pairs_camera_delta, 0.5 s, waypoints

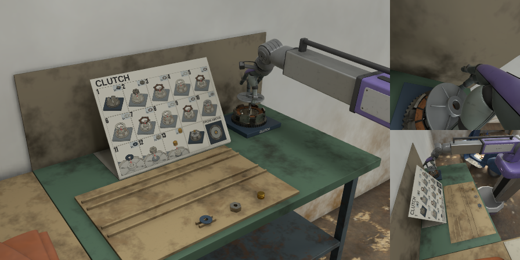R 197 -128 1494, -7 88 48, -15 -48 86, 93, tips 15 -13 120, 25 129 104, 4 95 125, -15 126 108, -32 110 93. Base. Camera 656, 1 -90 -44

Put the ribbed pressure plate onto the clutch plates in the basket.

position x=+0 y=+13 z=+6 rotation rx=+0.0 ry=+0.2 rz=-0.4 thumb thumb_x=+0 thumb_y=+8 thumb_z=+2 index index_x=+0 index_y=+0 index_z=+0 middle middle_x=+1 middle_y=-11 middle_z=+0 ring ring_x=+0 ring_y=+0 ring_z=+0 little little_x=+0 little_y=+0 little_z=+0 | base forward=+0 left=-1 turn_left=+0.0
